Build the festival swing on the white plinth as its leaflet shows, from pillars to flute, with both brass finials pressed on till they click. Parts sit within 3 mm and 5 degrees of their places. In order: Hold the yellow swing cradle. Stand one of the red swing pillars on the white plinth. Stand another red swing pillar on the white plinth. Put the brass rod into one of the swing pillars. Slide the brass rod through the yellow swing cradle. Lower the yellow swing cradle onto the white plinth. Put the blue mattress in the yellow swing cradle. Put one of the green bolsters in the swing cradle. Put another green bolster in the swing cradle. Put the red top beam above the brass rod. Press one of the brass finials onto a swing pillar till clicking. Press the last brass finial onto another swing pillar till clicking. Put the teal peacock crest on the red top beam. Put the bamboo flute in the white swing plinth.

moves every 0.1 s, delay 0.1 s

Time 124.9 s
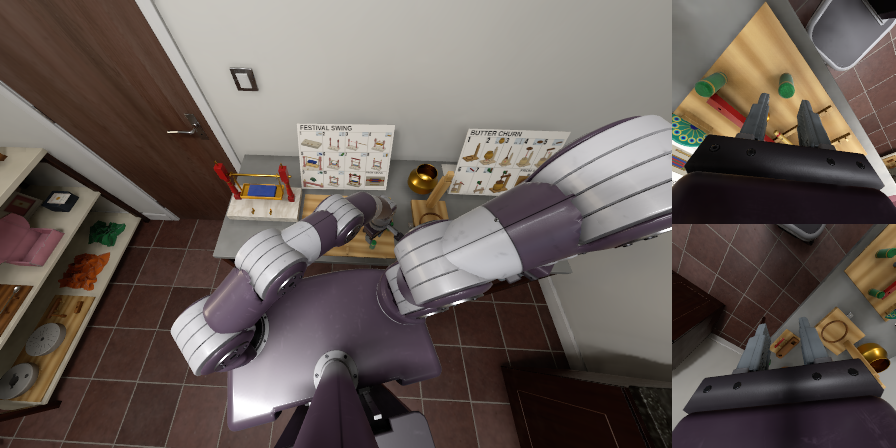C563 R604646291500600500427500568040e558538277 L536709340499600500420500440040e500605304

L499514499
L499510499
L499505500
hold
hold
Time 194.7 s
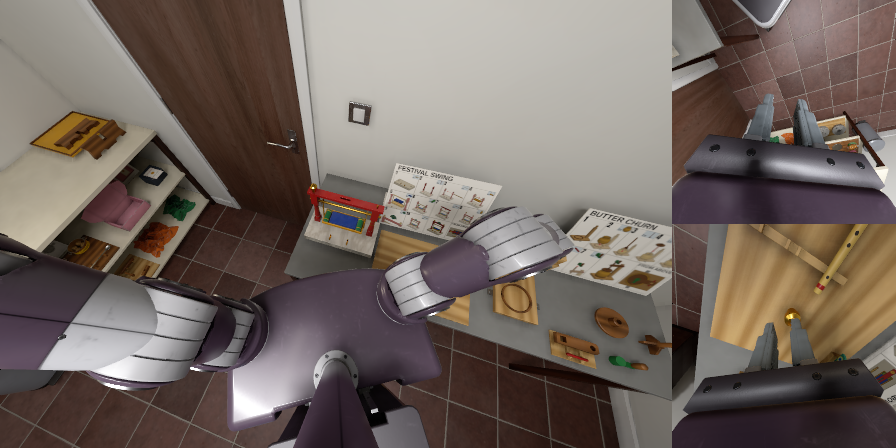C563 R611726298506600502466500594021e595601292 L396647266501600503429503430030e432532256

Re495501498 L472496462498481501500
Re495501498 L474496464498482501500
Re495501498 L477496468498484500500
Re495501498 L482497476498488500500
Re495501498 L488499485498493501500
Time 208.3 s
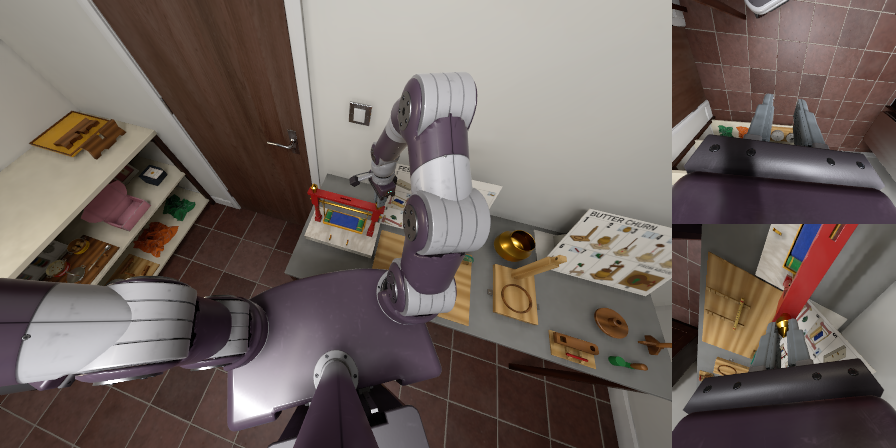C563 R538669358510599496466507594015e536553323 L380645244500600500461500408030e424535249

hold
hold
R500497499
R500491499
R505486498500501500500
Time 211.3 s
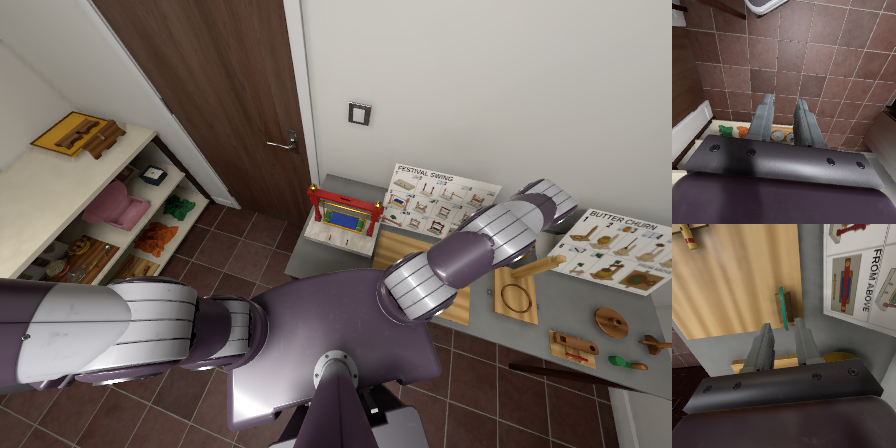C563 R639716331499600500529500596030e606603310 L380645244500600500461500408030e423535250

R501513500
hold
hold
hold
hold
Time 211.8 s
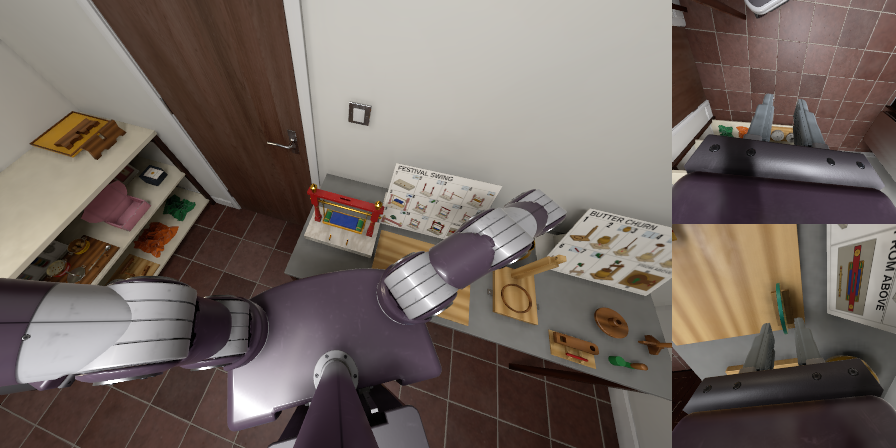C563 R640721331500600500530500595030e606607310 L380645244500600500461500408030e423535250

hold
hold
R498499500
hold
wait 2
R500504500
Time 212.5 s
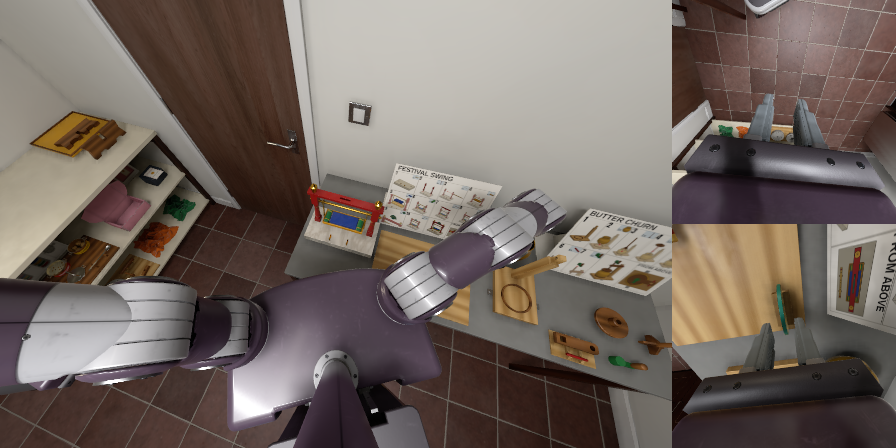C563 R640720331500600500530500595030e606606310 L380645244500600500461500408030e423535250

R500509499
R500515499500501500500
R501519499
R500521499
R499519499
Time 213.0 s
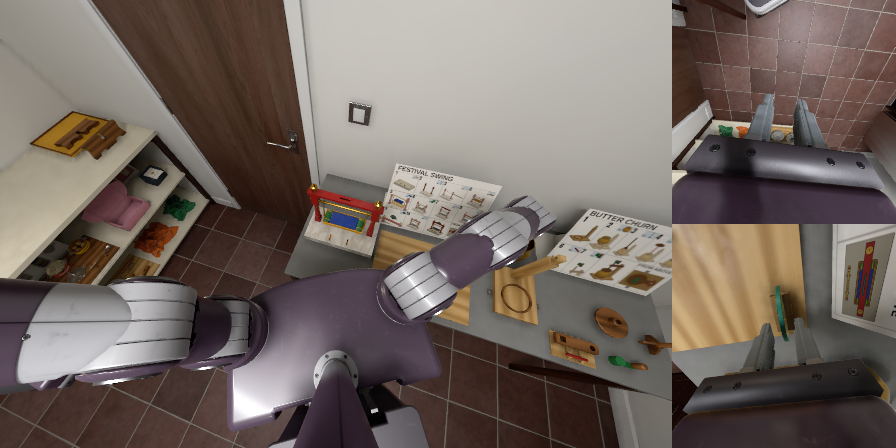C563 R640728331499600500531500595030e606613310 L380645244500600500461500408030e423535250

R499515499
R499510499500501499500
R499505500
hold
hold
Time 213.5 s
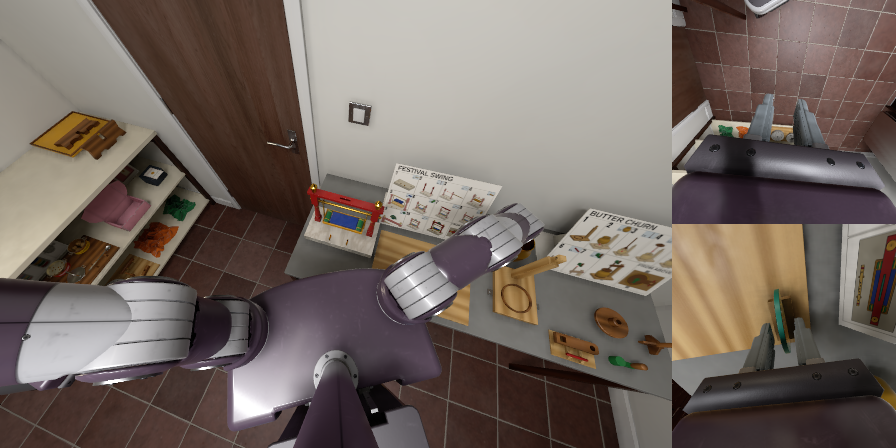C563 R640734331500600500531500595030e606620310 L380645244500600500461500408030e423535250

hold
R499499500500500500470
hold
hold
hold
hold
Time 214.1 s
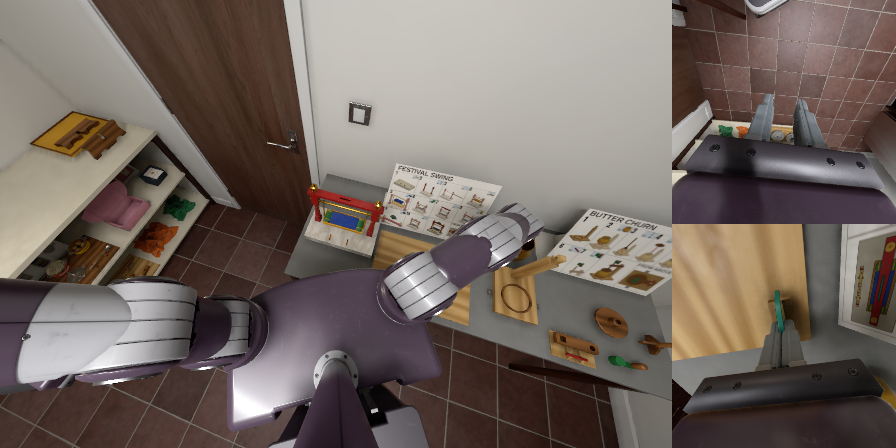C563 R640734331500600500531500595005e606620310 L380645244500600500461500408030e423535250

hold
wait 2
R500493500
R500485500
R496474501
R491467502
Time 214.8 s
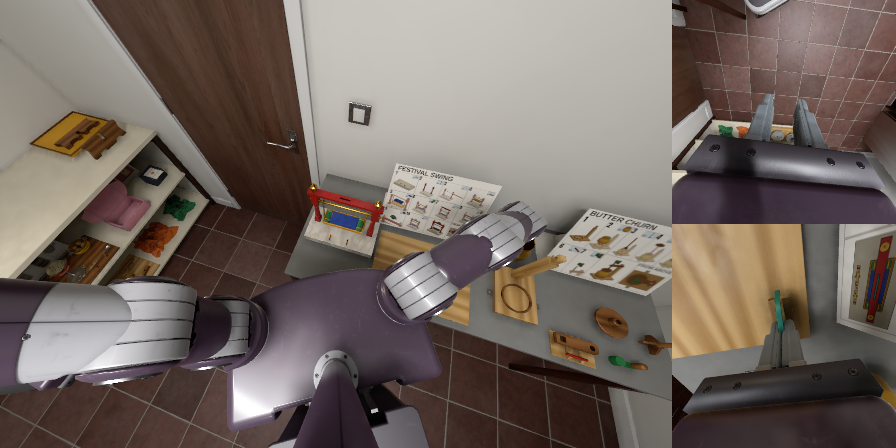C563 R640730331500600500531500595005e606614310 L379645244500600500461500408030e423535250

R483464504
R476465507
R468464509
R463461510499499501500
R460459511
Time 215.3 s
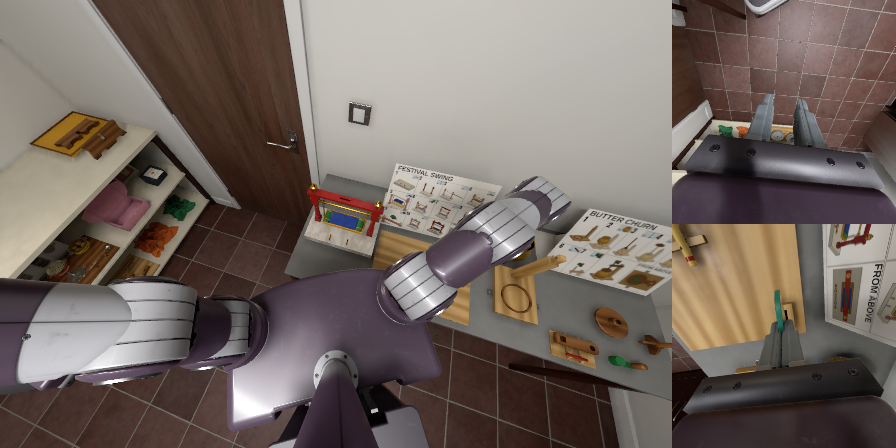C563 R631714333501600500531499595005e602597313 L380645244500600500461500408030e423535250

R460458511
R460458511
R460458510
R460459510
R460459511
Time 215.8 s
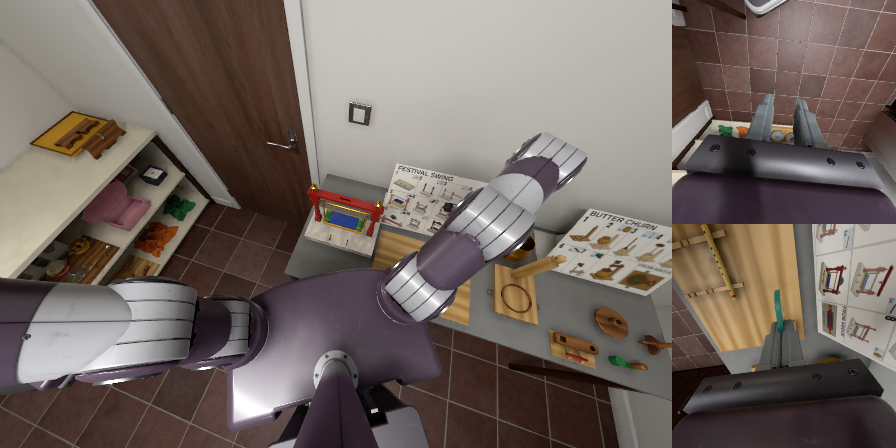C563 R611692339501600500531500595005e588573317 L380645244500600500461500408030e423535250

R459460512
R458461511
R457462511
R457463511499500501500
R455465511
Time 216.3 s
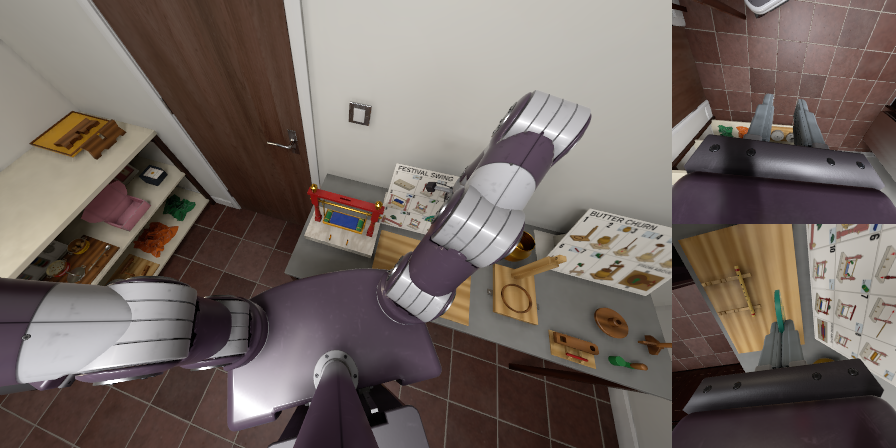C563 R587670345501600500531500595005e566552314 L380645244500600500461500408030e423535250

R454467511
R453468512
R452470512
R450473512
R449477512
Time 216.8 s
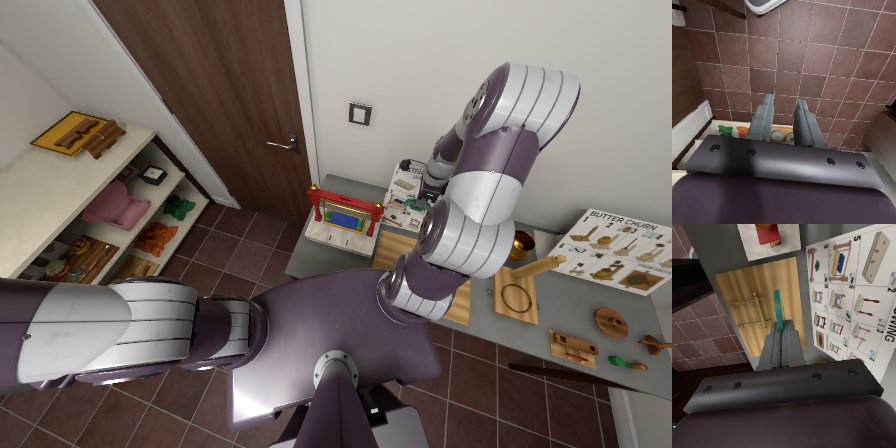C563 R563654351501600500531500595005e549542309 L380645244500600500461500408030e423535250

R447482514500499501500
R446487516
R446495518
R446502520500500501500
R448509520
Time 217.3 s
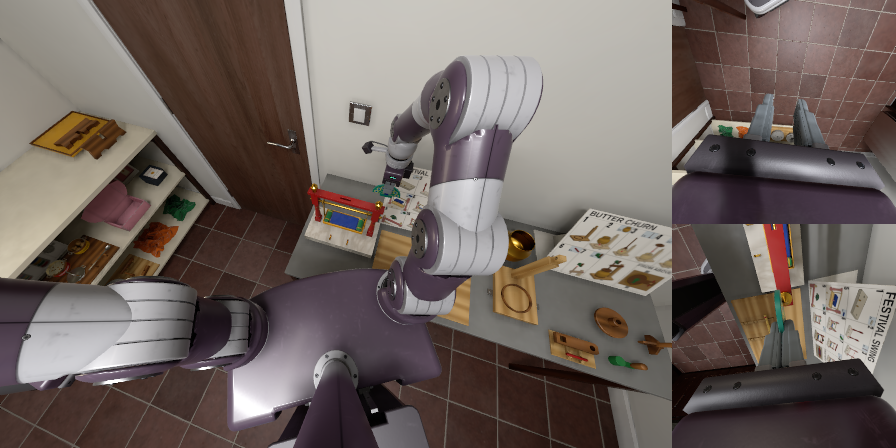C563 R535648358501600499530500595005e537542311 L380645244500600500461500408030e424535250

R450514520
R455516519
R462518516
R472523511
R481527507
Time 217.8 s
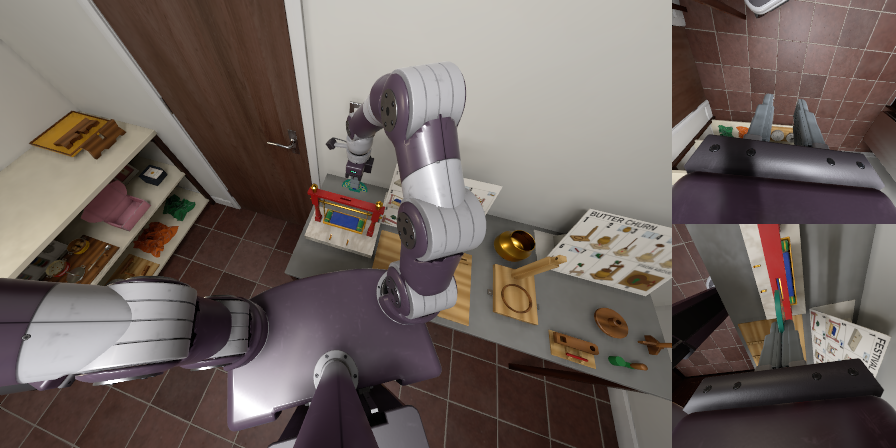C563 R514654367501600499530501595005e527549320 L380645244500600500461500408030e424535249

R491525504501500500500
R498519501
R501510499
R501503499
hold
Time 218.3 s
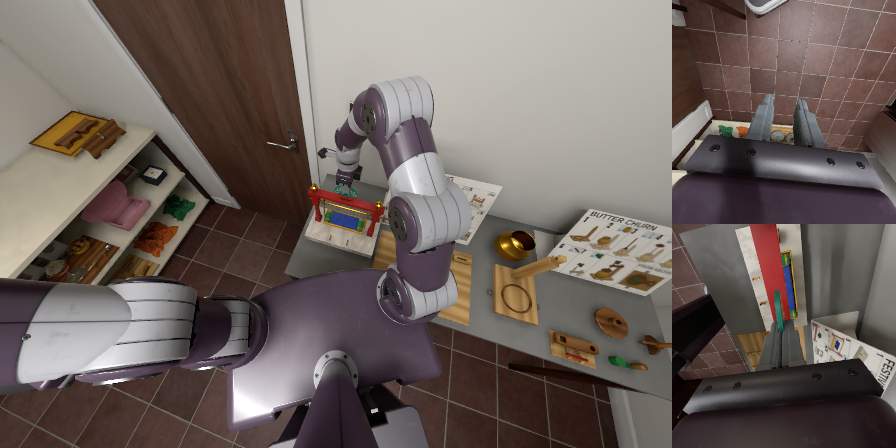C563 R508665369501600499530500595005e523557326 L380645244500600500461500408030e424535249

hold
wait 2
R502499499
R503499499
hold
hold
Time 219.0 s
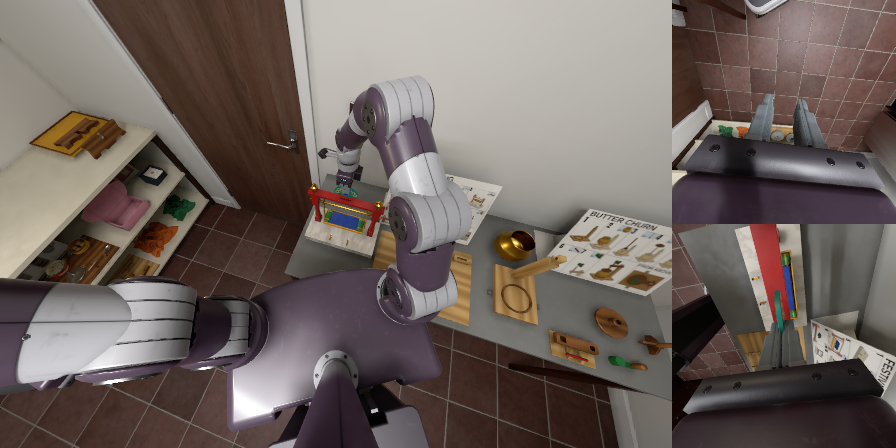C563 R509665369501600500530500595005e523556326 L380645244500600500461500408030e424535249

hold
R500501498500500501500
R500503496500501502500
R501505496501501502500
R501505497
R501504498500500501500
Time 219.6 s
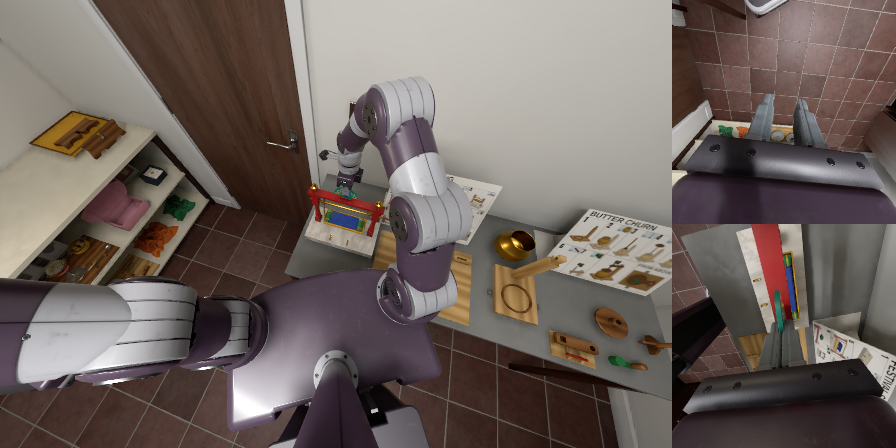C563 R508667368499600500531500595005e523557326 L380645244500600500461500408030e424535249

hold
hold
hold
R501501499
R501504499
R501506499
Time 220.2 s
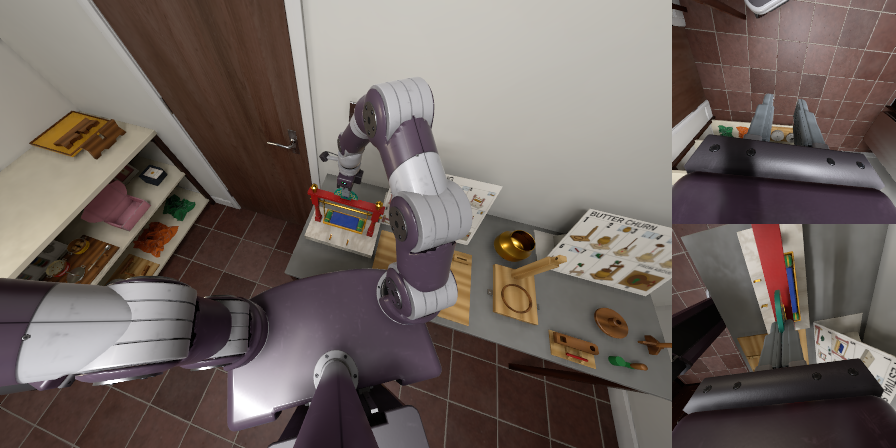C563 R508668367499600500531501595005e523558326 L380645244500600500461500408030e424535249

R501505500
R501503500
hold
hold
hold
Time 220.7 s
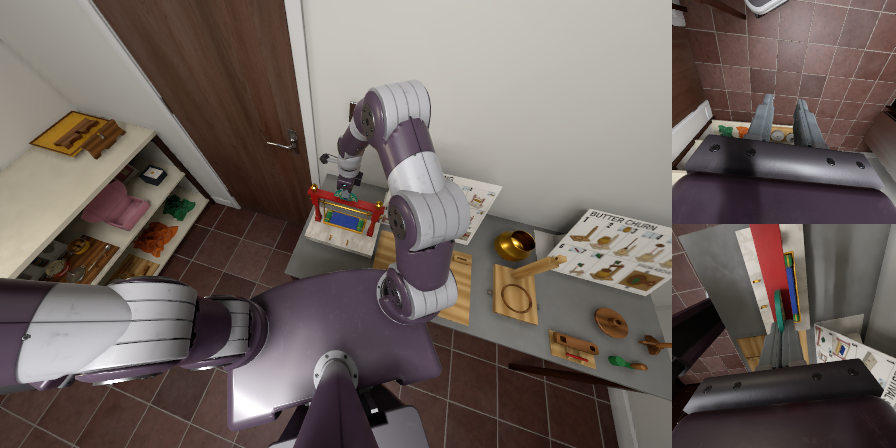C563 R508670367498600500531501595005e523559327 L380645244500600500461500408030e424535249

R501501499
R501503499
R501504499
R501503500
hold
hold
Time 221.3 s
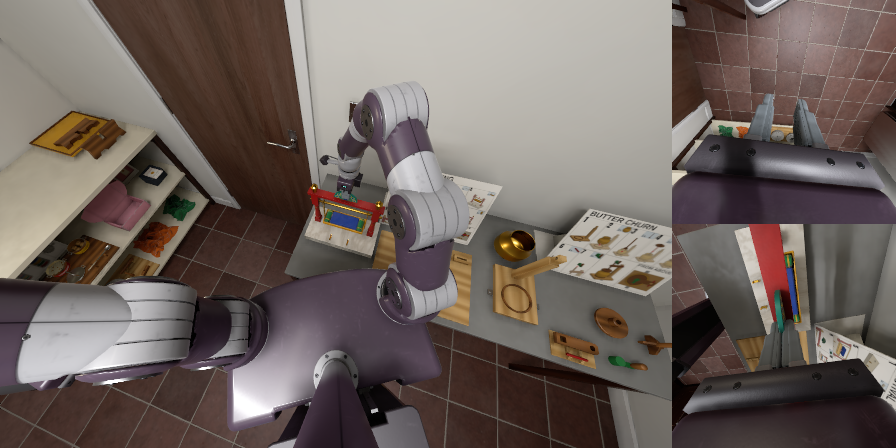C563 R508672367498600500531501595005e523560328 L380645244500600500461500408030e424535249

hold
R501500499501500500523
hold
R501499499500500500500
hold
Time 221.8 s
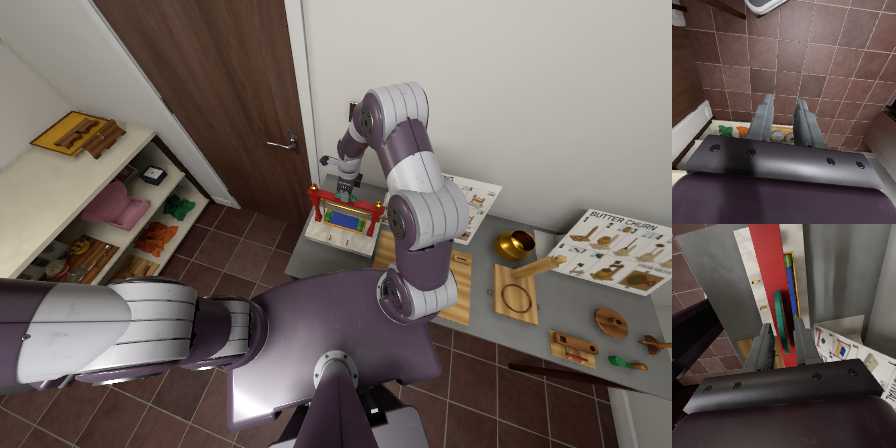C563 R508672367499600501531500595028e523560328 L380645244500600500461500408030e424535249

R501496499
R501490499
R502480499
R503469498500498500500
R506463495500495500500
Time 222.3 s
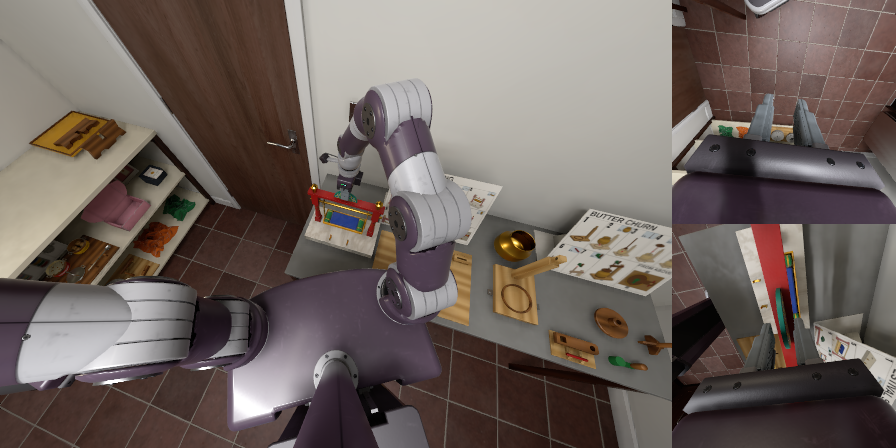C563 R509666367499600501530500595028e524555324 L380645244500600500461500408030e424535249

R510462490501490499500
R513461487501486499500
R516460485501483499500
R519461485501481499500
R520466487502481498500
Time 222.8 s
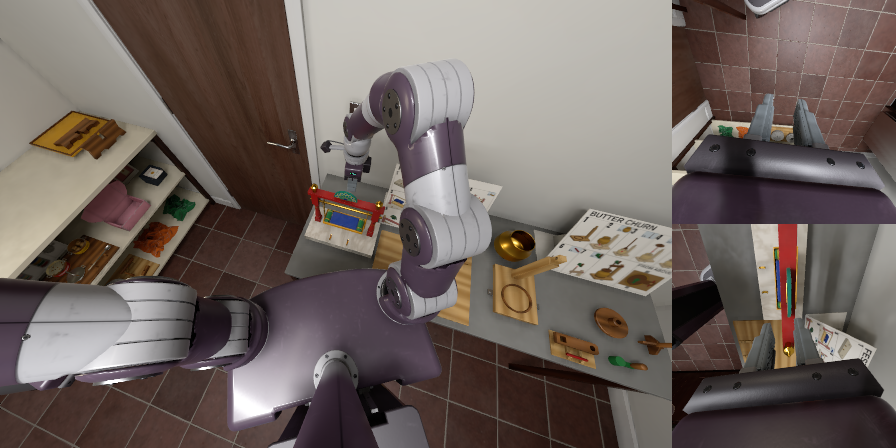C563 R514646362499600503508497600028e530542309 L380645244500600500461500408030e424535249

R521473491501481498500
R523480494501480498500
R524488498501480498500
R524494500501481498500
R525497502501481498500
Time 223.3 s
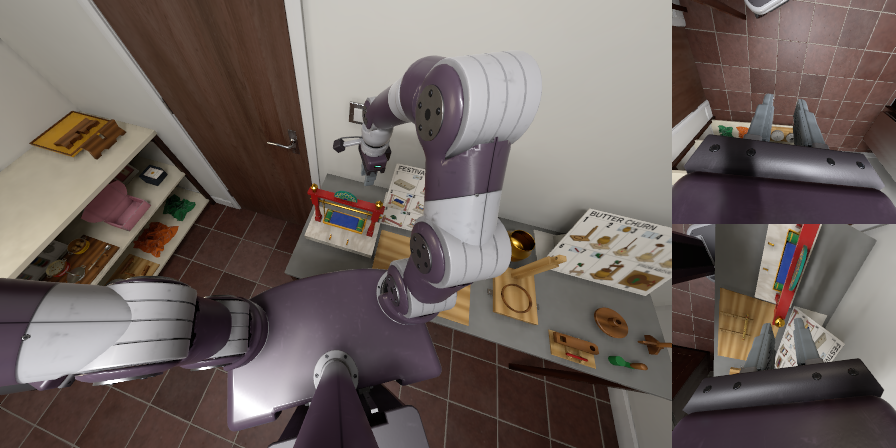C563 R525635359501600507474494596028e535537301 L380645244500600500461500408030e424535250

R525498503501481497500
R525499503502481497500
R525499503502481497500
R526501504502481497500
R526504505501481497500
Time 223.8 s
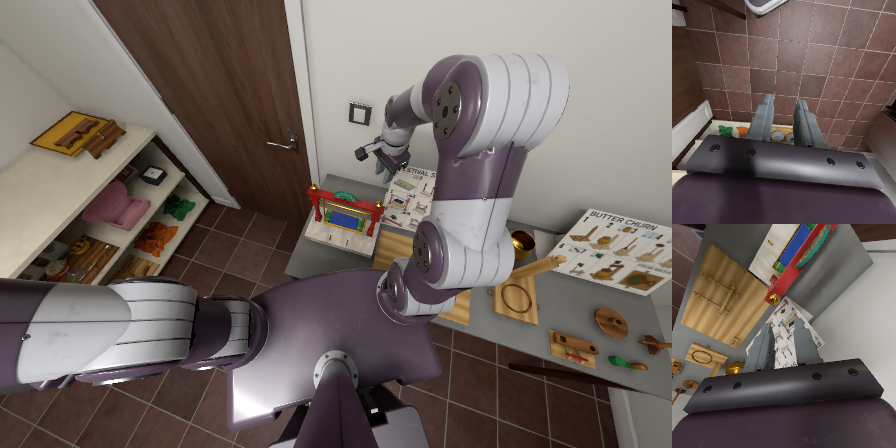C563 R538635360502599510442493581028e539536300 L380645244500600500461500408030e423535250

R527510508501481497500
R528517511502481497500
R529525515502481496500
R530532519502482496500
R529536521501482496500
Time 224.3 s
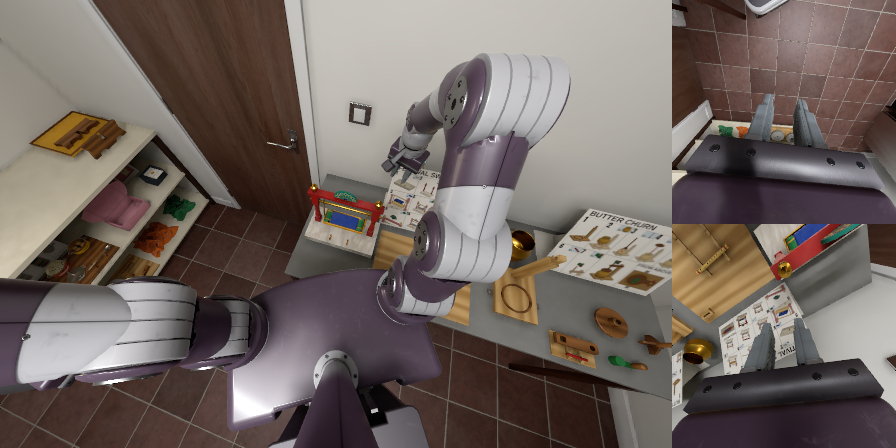C563 R552643366504599513417495556028e545542310 L380645244500600500461500408030e423535250

R528536520501483497500
R523530516502487497500
R516520511502491498500
R508511505502495498500
R503504502
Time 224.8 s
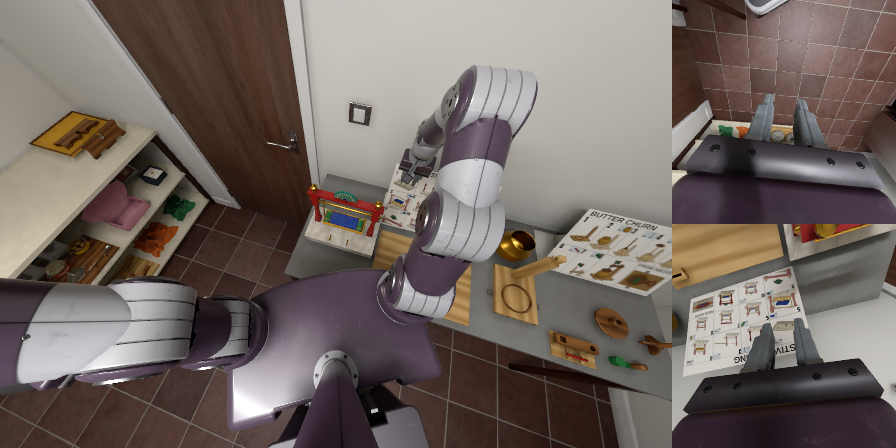C563 R563658375504599516406498535028e551551320 L380645244500600500461500408030e423535249

hold
R500499499500500500500
R500499499
hold
B498502500
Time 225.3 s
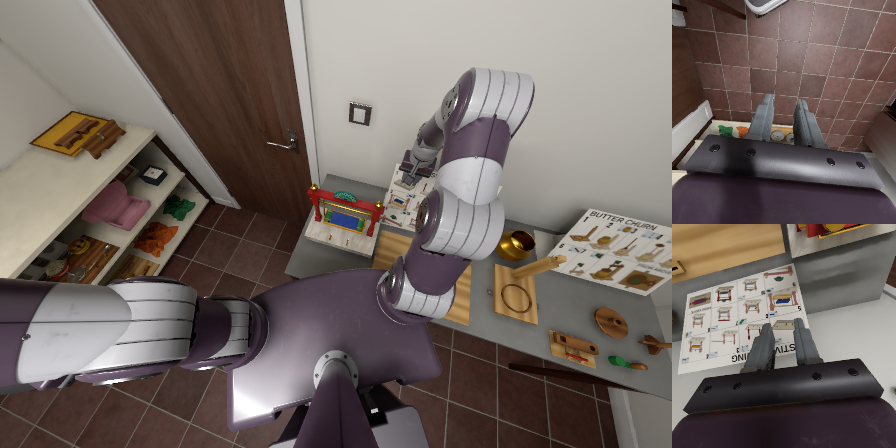C563 R564659375505599516406499534028e551551321 L380645244500600500461500408030e423535249

B492507500
B483514500
B474522500
B465529500
B458535500
